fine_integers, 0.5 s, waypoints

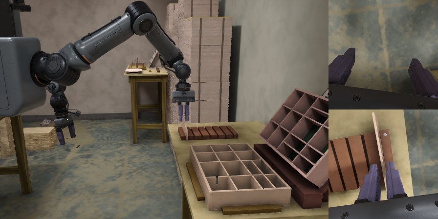R 317 -649 924, -24 -8 -97, -32 95 0, 16. L 390 -5 747, 1 -14 -99, -100 -1 -1, 94. Base. Camera -871 -855 1291, 94 23 -26, 24 -97 -1
31689,-64914,92449,4633,-28507,573,1573,39027,-496,74709,21613,-21396,1661,9400,0,0,0

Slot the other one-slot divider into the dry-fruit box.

31693,-64945,89872,4526,-28593,509,0,39030,-463,74718,21613,-21397,1660,9400,8,3,1
